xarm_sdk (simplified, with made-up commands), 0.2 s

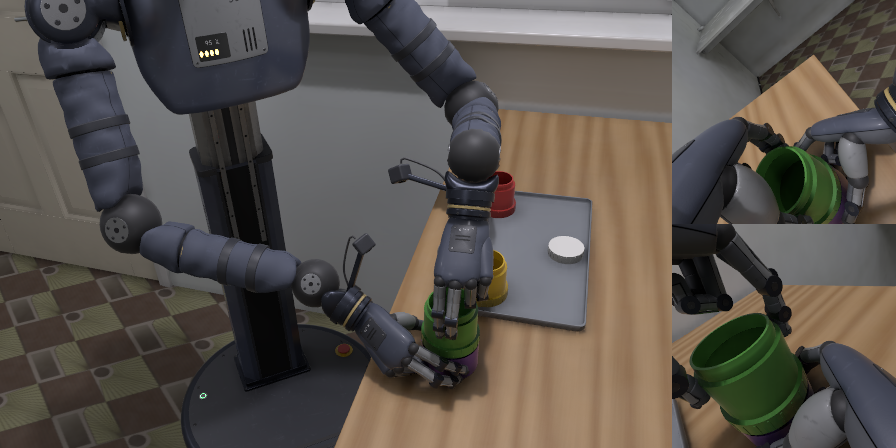R 537 176 23, 13 84 -53, 99 -15 1, 77, tips 15 1 125, 23 92 125, 6 92 125, -10 43 56, -22 42 51. L 537 181 105, 0 0 -100, -81 58 0, 68, tips 17 -6 124, 23 -89 126, 6 -89 125, -10 -43 56, -22 -42 51. Base. Camera 1180 -167 792, -78 23 -59, 34 94 -8
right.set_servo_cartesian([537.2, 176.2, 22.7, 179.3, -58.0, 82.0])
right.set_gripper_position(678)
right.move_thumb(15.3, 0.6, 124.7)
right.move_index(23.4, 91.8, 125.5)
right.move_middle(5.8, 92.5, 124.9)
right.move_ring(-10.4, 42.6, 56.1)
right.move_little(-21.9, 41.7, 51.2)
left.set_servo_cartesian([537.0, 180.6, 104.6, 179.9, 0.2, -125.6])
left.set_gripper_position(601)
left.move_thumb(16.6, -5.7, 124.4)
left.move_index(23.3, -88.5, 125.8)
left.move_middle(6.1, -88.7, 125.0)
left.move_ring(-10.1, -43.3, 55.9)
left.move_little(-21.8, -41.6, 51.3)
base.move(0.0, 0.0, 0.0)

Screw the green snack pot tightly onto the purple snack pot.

right.set_servo_cartesian([537.3, 176.3, 21.9, 179.7, -58.0, 81.8])
right.set_gripper_position(548)
right.move_thumb(15.3, 15.0, 125.4)
right.move_index(22.9, 84.4, 125.9)
right.move_middle(6.0, 84.6, 124.5)
right.move_ring(-10.2, 42.5, 56.1)
right.move_little(-21.2, 40.8, 51.8)
left.set_servo_cartesian([538.9, 181.3, 101.6, 179.9, 0.2, -151.1])
left.set_gripper_position(468)
left.move_thumb(15.4, -38.7, 120.4)
left.move_index(22.8, -75.3, 125.6)
left.move_middle(6.4, -72.5, 123.0)
left.move_ring(-10.5, -42.7, 56.0)
left.move_little(-21.3, -41.1, 51.7)
